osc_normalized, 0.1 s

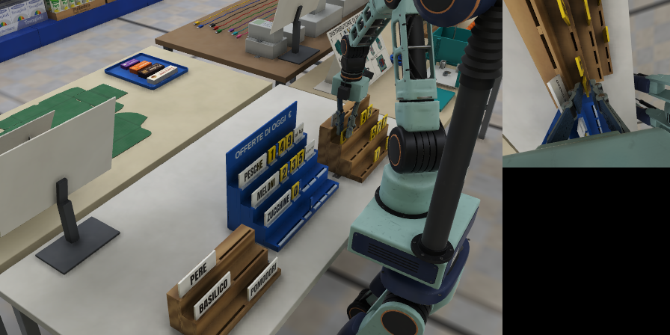R 346 -326 157, 0 0 -100, -100 1 0, 19. Base. Camera -241 1077 1049, 46 -68 -57, -83 -56 1

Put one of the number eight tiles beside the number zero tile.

[0.000, 0.000, 0.000, 0.000, 0.000, 0.000, 1.00, 0.000, 0.000, 0.000]
